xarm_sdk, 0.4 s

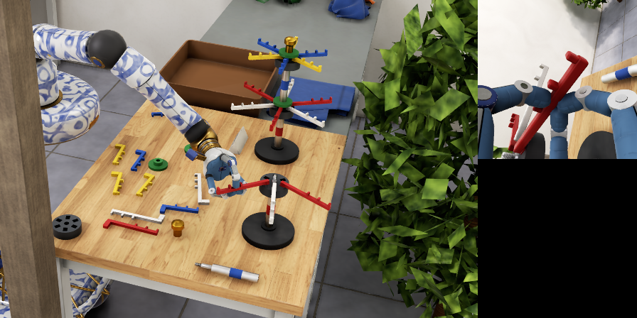R 743 -243 164, 65 -75 -12, -8 8 -99, 5, tips 0 -15 132, 5 6 131, -7 6 130. Base. Camera 1036 -1544 1132, -19 82 -55, 96 27 7
arm.set_servo_cartesian([742.6, -243.3, 164.4, -96.6, -0.3, -138.9])
arm.set_gripper_position(31)
arm.move_thumb(0.0, -15.2, 131.6)
arm.move_index(4.8, 5.8, 130.9)
arm.move_middle(-6.7, 5.9, 130.5)
base.move(0.0, 0.0, 0.0)

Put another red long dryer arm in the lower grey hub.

arm.set_servo_cartesian([791.8, -269.7, 160.8, -96.9, 0.9, -108.2])
arm.set_gripper_position(0)
arm.move_thumb(0.0, -4.6, 124.3)
arm.move_index(-6.9, -3.4, 119.8)
arm.move_middle(3.4, -2.2, 121.3)
